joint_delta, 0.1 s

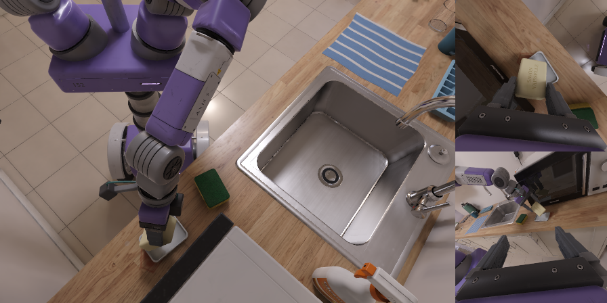R joints 15 17 -10 114 58 66 65, 444 -170 258, 31 86 -40, 85 -44 -29, 94. L joints 18 45 31 91 -56 42 118, 584 145 113, 32 -12 -94, -93 16 -33, 60. Torso joints 309. Camera 693 252 717, -43 8 -90, 7 100 5

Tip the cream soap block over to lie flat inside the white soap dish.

L543503524500554471505490
